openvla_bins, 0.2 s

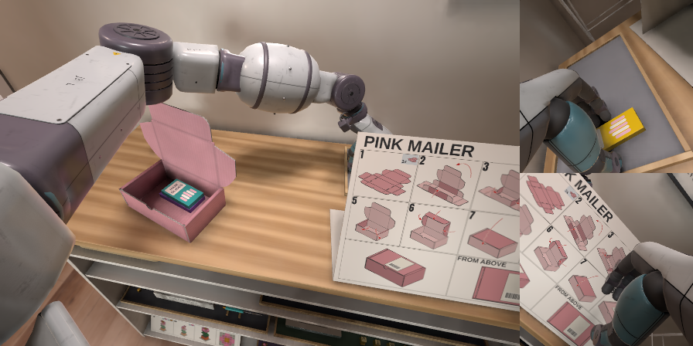R 426 112 331, 20 64 74, 5 -76 65, 51, tips 21 22 153, 30 94 154, 6 94 155. L 311 -13 735, 0 74 67, -99 -7 8, 53, tips 22 -21 153, 30 -95 155, 6 -95 154. Base. Head 38 42. Camera 511, 0 -74 -67

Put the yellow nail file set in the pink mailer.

128 128 128 128 128 128 111 128 128 128 128 128 128 128 128 128 128 127 127 128 128 128 118 128 128 128 128 128 128 128 128 128 128 128 128 128 128
